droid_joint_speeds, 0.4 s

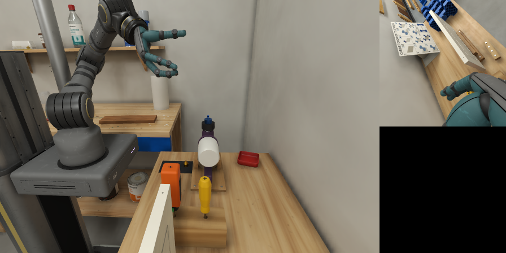R joints 74 -67 36 131 46 52 118, 392 -71 482, 98 -14 -11, -17 -61 -77, 78, tips 12 -7 104, 18 82 106, 3 86 105. Torso joints 565. Base. Camera 452 -501 486, -8 92 -38, 100 7 -2

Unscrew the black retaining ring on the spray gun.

[0.10, 0.70, -0.16, -0.23, 0.61, 0.77, -0.55, 0.02, 0.000, 0.000, 0.000, 0.000, 0.000, 0.000, 0.000, 0.000, 0.000, -0.001, 0.000, 0.000, 0.000]
